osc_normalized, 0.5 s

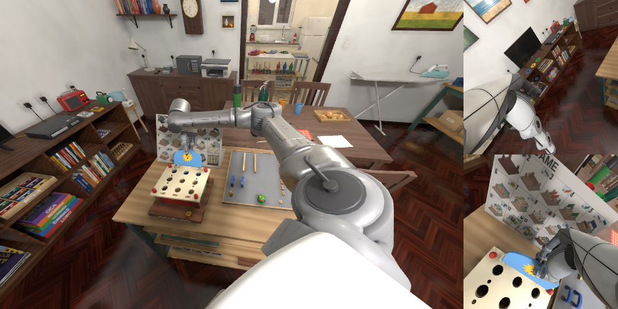R 707 -287 199, -27 34 -90, 57 -70 -43, 1, tips 17 40 134, 25 58 136, 7 58 135, -11 40 67. L 353 419 492, -1 0 -100, -97 -26 1, 104, tips 9 10 133, 25 -112 135, 6 -113 135, -11 -113 131. Base. Head -42 42. Camera 117 -55 719, 55 -50 -67, -67 -74 0

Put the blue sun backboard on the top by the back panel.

[-0.001, -0.006, -0.032, 0.009, -0.008, 0.014, 1.00, 0.000, 0.000, 0.000, 0.000, 0.000, 0.000, 0.000, 0.000, 0.000, 0.000, 0.000, 0.000, 0.000, 0.000, 0.000, 0.000, 0.000, 0.000, -1.00, 0.000, 0.000, 0.000, 0.000, 0.000, 0.000, 0.000, 0.000, 0.000, 0.000, 0.000, 0.000, 0.000, 0.000, 0.000, 0.000, 0.000]
